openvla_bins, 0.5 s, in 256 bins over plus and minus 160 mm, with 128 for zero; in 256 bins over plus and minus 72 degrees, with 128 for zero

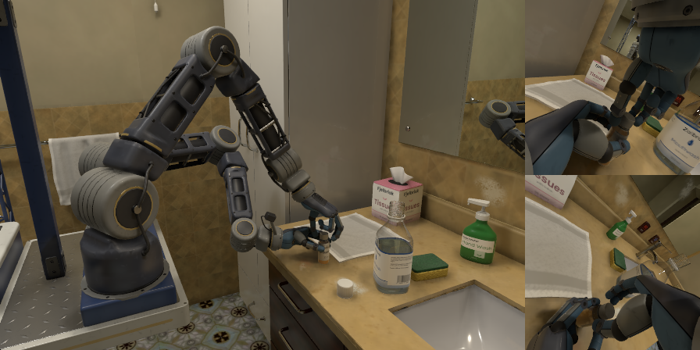R 164 156 970, 4 96 29, 94 7 -34, 35, tips 12 16 104, 19 63 106, 5 63 106, -8 34 55. L 163 187 979, 81 34 -48, -57 25 -78, 21, tips 12 -22 104, 21 -55 105, 5 -56 105, -9 -37 47. Camera 519, -3 -96 -29

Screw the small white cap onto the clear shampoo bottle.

126 128 127 127 96 118 109 128 128 128 128 128 128 128 128 128 128 128 128 128 128 128 128 128 128 19 129 127 128 128 128 128 128 128 128 128 128 128
